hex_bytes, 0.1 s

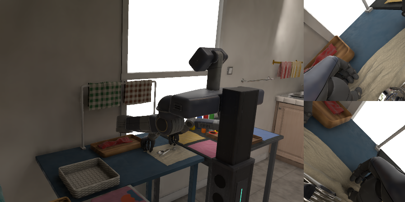R 186 692 1684, -4 100 6, -73 -7 68, 16, tips 16 36 122, 21 65 125, 4 68 125, -13 65 122, -28 67 110. L 11 692 1560, -3 100 6, 45 7 -89, 18, tips 16 -34 122, 21 -67 125, 4 -67 125, -13 -67 122, -28 -69 110. Base. Camera 706, 1 22 98, 100 -4 0

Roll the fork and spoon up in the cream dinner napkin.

800800800800800800DC18028907DB8007AE7EC8077D87F38007EC7FF7FE7E9801800800800800800800EAB80E79F7E67FA82C7F38008177FF800800800800800800800800800
